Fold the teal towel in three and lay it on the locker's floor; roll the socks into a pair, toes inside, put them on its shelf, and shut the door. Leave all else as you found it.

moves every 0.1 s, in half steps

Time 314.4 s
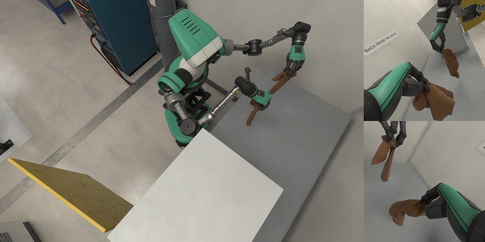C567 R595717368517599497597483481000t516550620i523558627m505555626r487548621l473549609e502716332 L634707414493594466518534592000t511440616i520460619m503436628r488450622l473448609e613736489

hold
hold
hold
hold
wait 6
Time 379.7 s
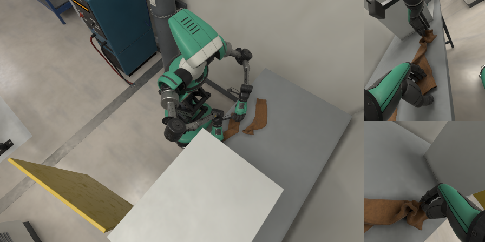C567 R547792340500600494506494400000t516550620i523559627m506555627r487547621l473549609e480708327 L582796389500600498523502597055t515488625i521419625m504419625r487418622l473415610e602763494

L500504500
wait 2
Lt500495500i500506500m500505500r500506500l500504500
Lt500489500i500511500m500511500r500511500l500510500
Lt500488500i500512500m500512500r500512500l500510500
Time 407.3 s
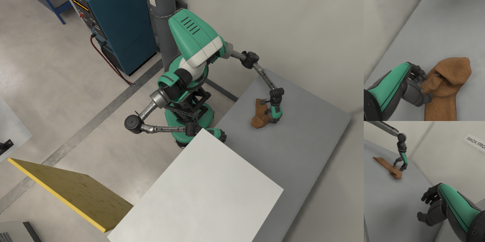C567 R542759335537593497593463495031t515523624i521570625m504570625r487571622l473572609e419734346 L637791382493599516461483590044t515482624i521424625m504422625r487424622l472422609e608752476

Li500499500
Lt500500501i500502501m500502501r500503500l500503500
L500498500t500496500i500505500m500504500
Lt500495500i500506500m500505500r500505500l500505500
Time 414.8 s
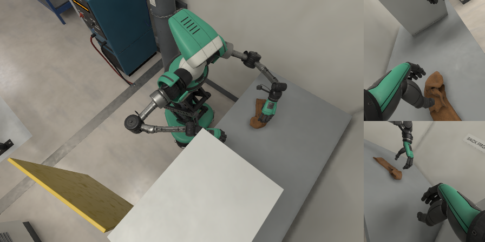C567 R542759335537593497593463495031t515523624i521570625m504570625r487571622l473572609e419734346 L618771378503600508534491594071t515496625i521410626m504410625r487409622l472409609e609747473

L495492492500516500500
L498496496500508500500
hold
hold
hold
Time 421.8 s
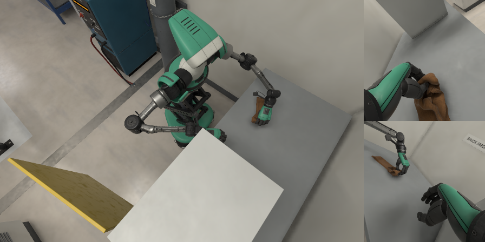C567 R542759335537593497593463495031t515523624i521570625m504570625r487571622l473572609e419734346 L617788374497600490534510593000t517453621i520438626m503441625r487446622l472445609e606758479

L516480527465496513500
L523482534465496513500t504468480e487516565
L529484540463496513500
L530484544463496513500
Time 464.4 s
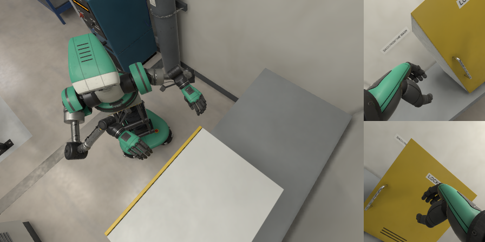C567 R448704300552577462562436455041t515519624i521575626m504575625r487575622l472577609e342733307 L507709355527591467444542571046t514484624i521422625m504422625r488422622l472420609e496743437

hold
hold
hold
hold
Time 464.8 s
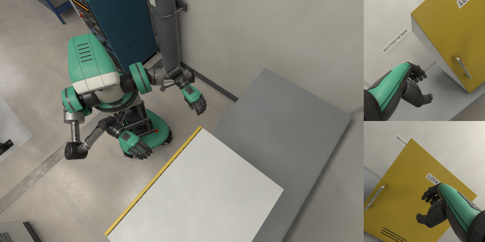C567 R448704300552577462562436455041t515519624i521575626m504575625r487575622l472577609e342733307 L507709355527591467444542571046t514484624i521422625m504422625r488422622l472420609e496743437

done
